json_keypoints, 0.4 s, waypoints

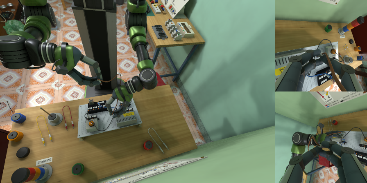R 449 51 405, 21 73 -65, 39 -67 -63, 0, tips 0 -6 145, 12 9 145, -12 0 143. L 512 100 212, 47 -41 -78, -18 -91 37, 0, tips 0 6 143, 12 -9 147, -12 0 143. Base. Camera 733 119 801, -49 16 -86, 9 99 13
{"right": {"points": [424.2, -36.8, 482.8, 445.1, 58.0, 411.6, 452.9, 44.7, 399.0], "thumb": [0.0, -6.1, 145.5], "index": [11.5, 9.2, 145.4], "middle": [-11.5, 0.4, 143.4]}, "left": {"points": [455.3, 149.1, 305.7, 510.2, 91.1, 215.6, 513.7, 109.3, 208.2], "thumb": [0.0, 6.4, 142.9], "index": [11.5, -8.9, 146.5], "middle": [-11.5, -0.4, 143.2]}, "base": [0.0, 0.0, 0.000]}

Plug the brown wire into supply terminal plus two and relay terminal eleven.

{"right": {"points": [368.8, -28.4, 367.5, 384.2, 76.7, 310.6, 396.9, 66.6, 298.9], "thumb": [0.0, 8.7, 138.5], "index": [11.5, -8.9, 136.4], "middle": [-11.5, -5.8, 139.8]}, "left": {"points": [397.1, 189.1, 280.8, 466.4, 129.0, 202.8, 472.6, 147.6, 196.7], "thumb": [0.0, -4.8, 137.7], "index": [11.5, 9.1, 137.5], "middle": [-11.5, 5.9, 140.1]}, "base": [0.1, 0.0, 0.000]}
